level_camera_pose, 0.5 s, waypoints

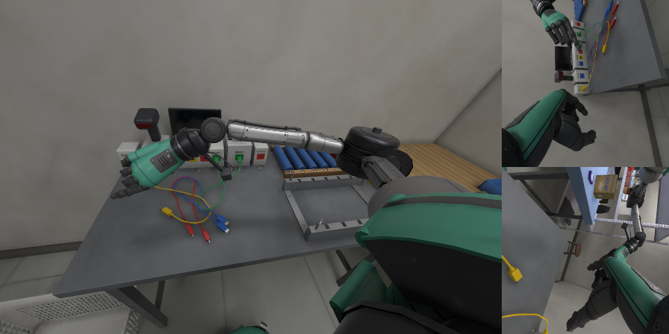R -235 300 291, -72 59 35, -41 3 -91, 72, tips 15 -12 123, 15 106 124, 6 44 75, -10 40 66, -21 39 59. L -456 291 148, -50 77 41, -63 0 -77, 19, tips 15 -23 124, 15 -71 126, 6 -44 74, -10 -40 66, -21 -39 59. Base. Head -36 31. Camera 1261, 6 63 77, 99 -10 0
R441575323428559535459503409072t500500500i500500500m500500500r500500500l500500500 L386573287450577541437500423019t500500500i500500500m500500500r500500500l500500500 B500500500 E500500

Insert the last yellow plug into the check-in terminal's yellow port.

R449582325442575533450499413071l499500501 L386573287451577541436500423019
